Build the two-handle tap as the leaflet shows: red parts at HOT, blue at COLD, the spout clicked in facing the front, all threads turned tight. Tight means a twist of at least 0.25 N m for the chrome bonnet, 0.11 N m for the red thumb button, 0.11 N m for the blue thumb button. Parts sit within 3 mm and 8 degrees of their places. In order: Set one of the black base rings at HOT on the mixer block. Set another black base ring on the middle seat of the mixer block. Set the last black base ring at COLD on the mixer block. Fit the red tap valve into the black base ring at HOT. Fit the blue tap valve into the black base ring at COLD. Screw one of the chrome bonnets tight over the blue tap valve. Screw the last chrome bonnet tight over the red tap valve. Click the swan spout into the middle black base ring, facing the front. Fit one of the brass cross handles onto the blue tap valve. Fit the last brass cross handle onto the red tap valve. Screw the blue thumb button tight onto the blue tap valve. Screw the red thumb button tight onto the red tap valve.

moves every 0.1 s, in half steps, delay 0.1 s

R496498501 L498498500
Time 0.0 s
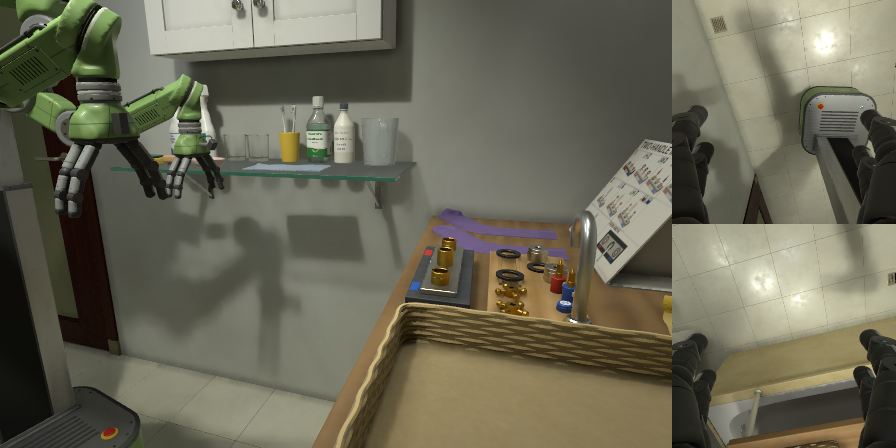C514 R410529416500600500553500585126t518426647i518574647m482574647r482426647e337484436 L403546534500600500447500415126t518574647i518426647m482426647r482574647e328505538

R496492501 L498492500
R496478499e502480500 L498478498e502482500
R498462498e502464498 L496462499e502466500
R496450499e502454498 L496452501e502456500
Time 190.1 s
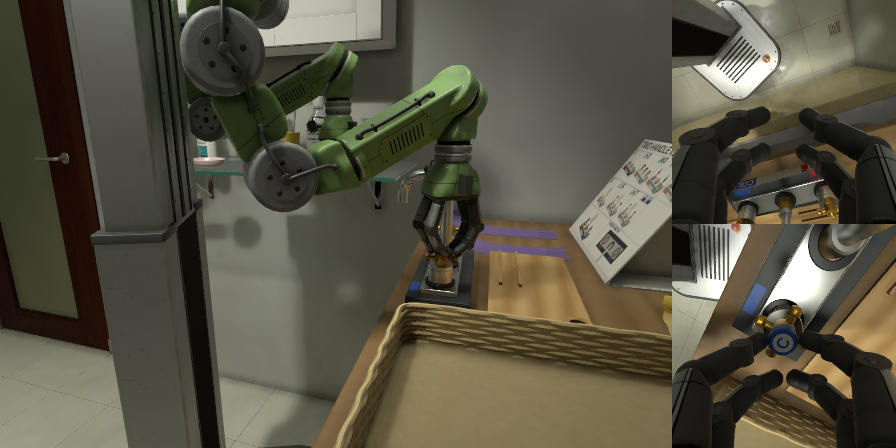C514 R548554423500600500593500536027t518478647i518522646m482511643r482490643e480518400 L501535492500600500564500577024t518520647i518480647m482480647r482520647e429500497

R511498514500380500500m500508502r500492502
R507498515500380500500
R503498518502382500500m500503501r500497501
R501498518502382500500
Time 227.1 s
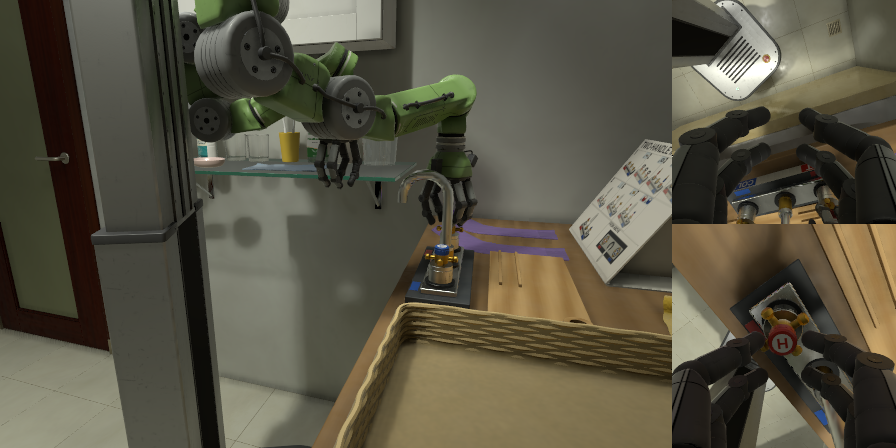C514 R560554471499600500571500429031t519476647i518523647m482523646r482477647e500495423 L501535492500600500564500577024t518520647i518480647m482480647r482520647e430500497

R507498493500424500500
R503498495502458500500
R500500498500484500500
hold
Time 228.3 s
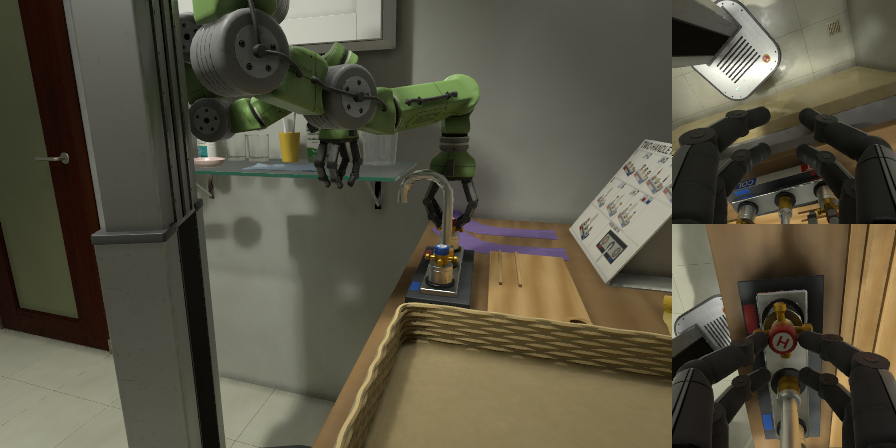C514 R561554470500600500592500460023t519480647i518519647m482519647r482481647e501491422 L501535492500600500564500577024t518520647i518480647m482480647r482520647e430500497

R489498508500584500500t500502499i500498499
R488498510500602500500t500506498i500492497m500495498r500506498
R490500514500610500500t500511496i500486494m500489495r500512495
R493500516500614500500t500513495i500482493m500485494r500515494
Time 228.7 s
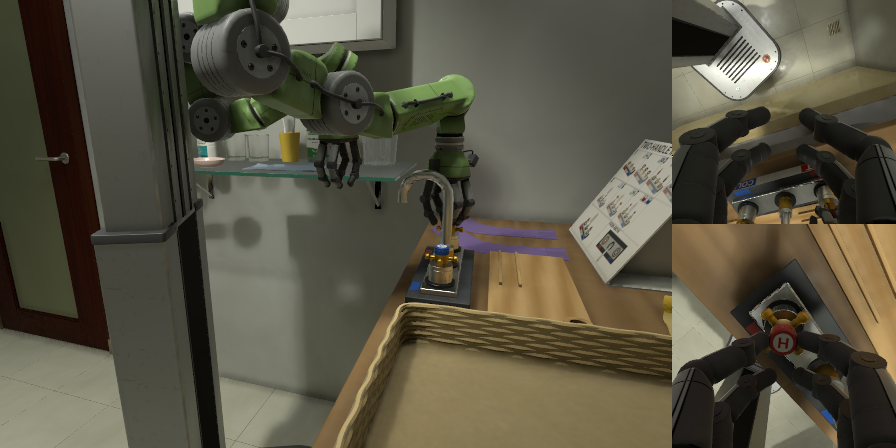C514 R559554472500600500550500413020t518481647i518518647m482513645r482487646e500494422 L501535492500600500564500577024t518520647i518480647m482480647r482520647e430500497

R497498515500614498500m500490495r500510495
R499498514500612498500m500494497r500506497
R503498516500612500500t500513496
R506498513500612500500m500495498
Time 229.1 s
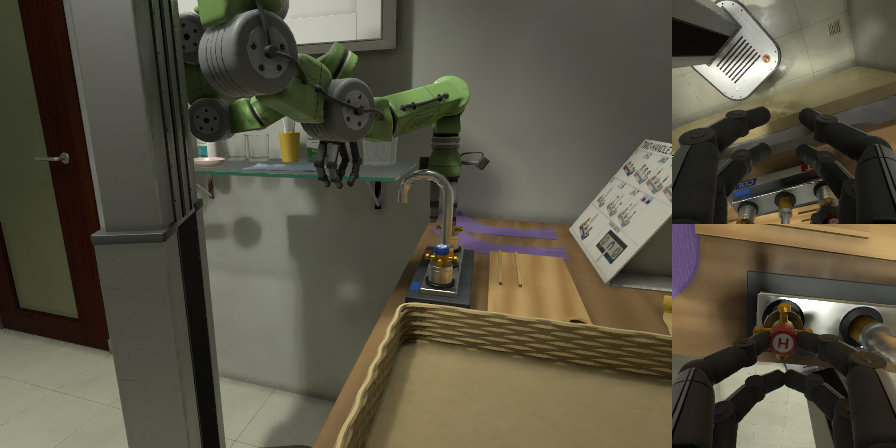C514 R558554476501600499469500405019t518482646i518517646m482506642r482494642e500496424 L501535492500600500564500577024t518520647i518480647m482480647r482520647e430500497

R510498510500612500500
R512498510500612500500
R515498505500614500500
R514498501502614498500
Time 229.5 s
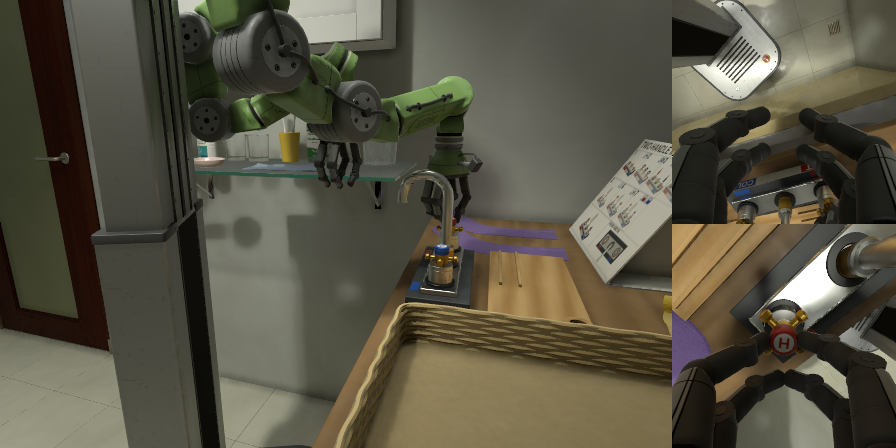C514 R561554479500600499409499458019t518483647i518518647m482506642r482494642e503497428 L501535492500600500564500577024t518520647i518480647m482480647r482520647e430500497

R516498499500612498500
R515498495500612500500
R515498491500612500500
R514500489500612500500
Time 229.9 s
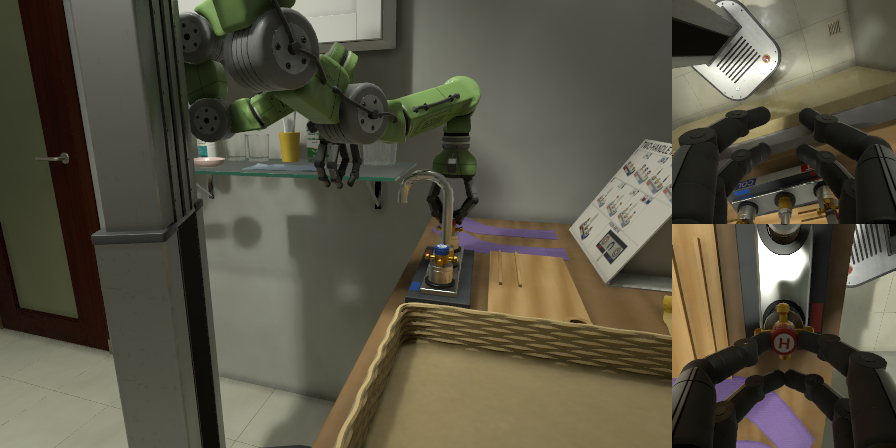C514 R564554479499600499408500539019t518483647i518518647m482506642r482494642e506498429 L501535492500600500564500577024t518520647i518480647m482480647r482520647e430500497

R512500486500612500500
R509498484500612498500
R505498483500612498500
R501498482500612500500
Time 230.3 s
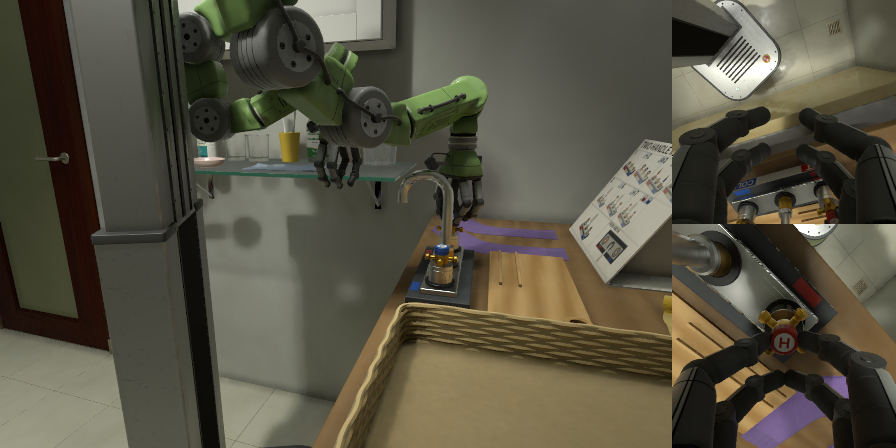C514 R567554476499600500457500590019t518483647i518518647m482506642r482494642e508499428 L501535492500600500564500577024t518520647i518480647m482480647r482520647e430500497

R498500480500612500500
R495500481500612500500
R491500483500612500500
R489498484500612500500
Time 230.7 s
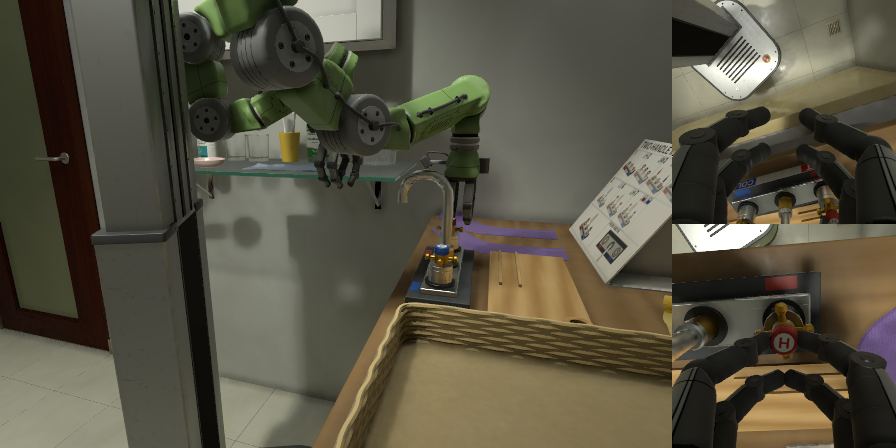C514 R567554472499600500547500588019t518483647i518518647m482506642r482494642e507502426 L501535492500600500564500577024t518520647i518480647m482480647r482520647e430500497

R485498486500612500500
R484500491500610498500
R484500493500594500500
R489498496500572500500
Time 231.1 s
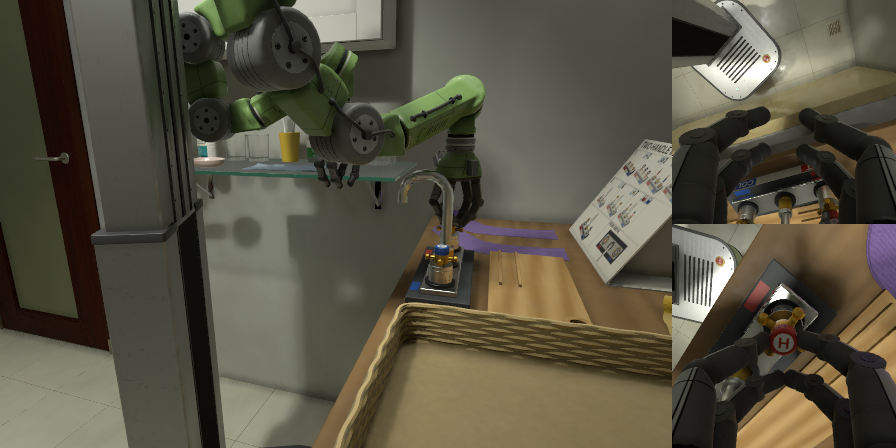C514 R564554470500600501596500528019t518483647i518518647m482506642r482494642e504505424 L501535492500600500564500577024t518520647i518480647m482480647r482520647e430500497

R493500497500542500500
hold
R500498498500502500500
hold
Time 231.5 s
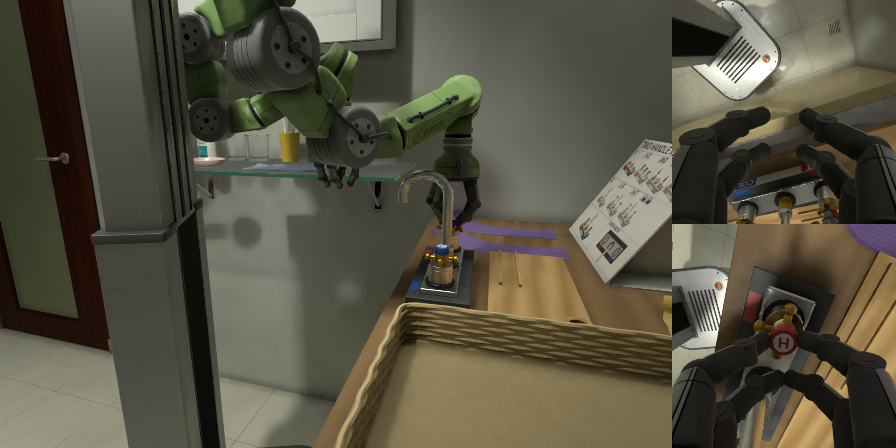C514 R563554470500600501600500502019t518483647i518518647m482506642r482494642e503506423 L501535492500600500564500577024t518520647i518480647m482480647r482520647e430500497

Rt500510496i499486495m500496498r500504498
R500500498500494500500t500503499i500495499m500499500r500501500
R502500498498484500500t500499500i500501500m500501500r500499500
R506500497498464500500t500499500i500501500m500501500r500499500
R508500499500442500500t500499500i500502500m500502500r500498500
